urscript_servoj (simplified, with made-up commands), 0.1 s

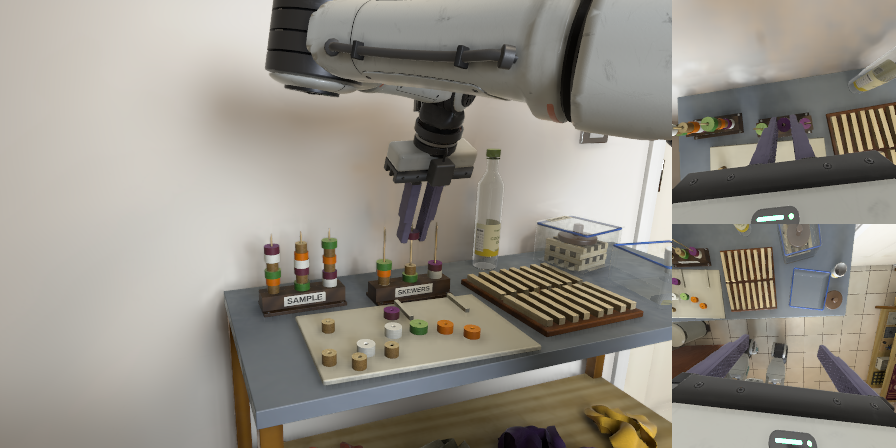R joints 125 31 -99 96 -59 97 -116, 419 -128 299, 0 0 -100, 0 -100 0, 128. L joints 98 41 -103 89 77 -71 61, 608 244 113, 38 6 -92, 18 -98 1, 22. Torso joints 287. Base. Camera -153 477 343, 96 -13 -26, -14 -99 -1
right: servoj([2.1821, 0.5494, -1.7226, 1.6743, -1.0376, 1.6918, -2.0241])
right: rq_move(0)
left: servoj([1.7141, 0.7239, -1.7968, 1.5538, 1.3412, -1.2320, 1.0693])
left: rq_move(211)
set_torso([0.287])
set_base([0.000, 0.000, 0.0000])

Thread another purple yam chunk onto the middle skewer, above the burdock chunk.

right: servoj([2.1794, 0.5397, -1.7237, 1.6562, -1.0371, 1.6968, -2.0321])
left: servoj([1.6456, 0.7020, -1.8166, 1.4993, 1.3502, -1.2038, 1.0505])
left: rq_move(234)
set_torso([0.285])
